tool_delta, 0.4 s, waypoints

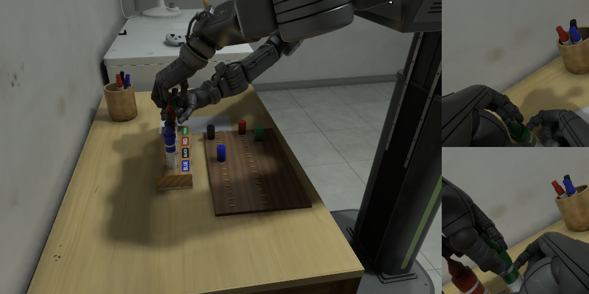R -123 366 707, -33 34 -88, -94 0 35, 19, tips 13 17 104, 13 62 105, 5 37 62, -8 34 56, -18 33 50. L -121 325 710, -4 99 14, 97 1 25, 25, tips 13 -20 104, 20 -58 105, 5 -59 105, -8 -34 56, -18 -33 50. Base. Camera 1195, -1 54 84, 100 1 0

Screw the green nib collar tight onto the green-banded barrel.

R497501493499499500501t500500500i500500500m500500500r500500500l500500500 L500500500500500500499t500500500i501501501m500500500r500500500l500500500 B501500500
